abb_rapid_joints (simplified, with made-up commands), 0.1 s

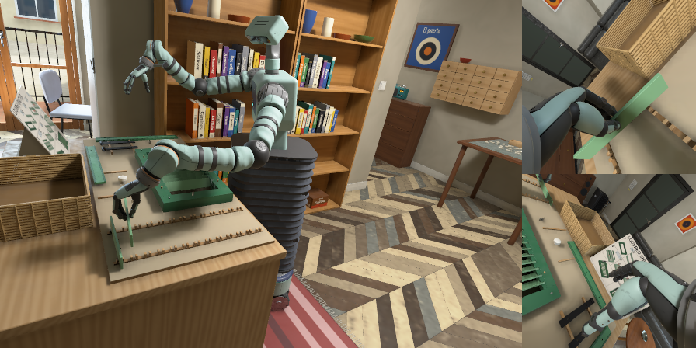R joints 77 17 -16 71 84 -113 32, 613 -24 301, 0 0 -100, 70 72 0, 81, tips 13 -10 103, 18 89 104, 3 90 105. L joints 19 64 10 64 78 -70 17, 484 660 99, 1 0 -100, -94 -35 -1, 1, tips 13 -32 104, 21 -46 106, 6 -46 105. Torso joints 255. Base. Camera 261 1429 600, -15 -90 -40, -99 11 13
T_ROB_R: MoveAbsJ [77.0,17.0,-16.3,70.8,84.3,-112.8,32.0], v10, fine, tool0;
T_ROB_R: g_MoveTo 80.6;
T_ROB_R: Set_thumb [12.7,-10.4,103.3];
T_ROB_R: Set_index [17.8,89.1,104.2];
T_ROB_R: Set_middle [3.4,89.7,105.3];
T_ROB_L: MoveAbsJ [18.6,63.5,10.2,64.4,77.6,-70.4,17.4], v10, fine, tool0;
T_ROB_L: g_MoveTo 1.2;
T_ROB_L: Set_thumb [13.0,-32.0,104.4];
T_ROB_L: Set_index [20.7,-45.6,105.6];
T_ROB_L: Set_middle [5.8,-45.9,105.3];
Set_torso [255.5];
Set_base [0.0,0.0,0.0];

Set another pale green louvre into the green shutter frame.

T_ROB_R: MoveAbsJ [77.0,17.0,-16.3,70.6,84.2,-112.7,31.8], v10, fine, tool0;
T_ROB_R: Set_thumb [12.6,-10.3,103.3];
T_ROB_R: Set_index [17.8,89.0,104.3];
T_ROB_R: Set_middle [3.4,89.6,105.3];
T_ROB_L: MoveAbsJ [20.5,64.0,8.9,69.7,84.0,-76.2,13.7], v300, fine, tool0;
T_ROB_L: g_MoveTo 0.0;
T_ROB_L: Set_thumb [14.2,-45.5,99.7];
T_ROB_L: Set_index [18.9,-39.1,103.2];
T_ROB_L: Set_middle [5.0,-39.0,102.1];
Set_base [0.1,0.2,0.0];
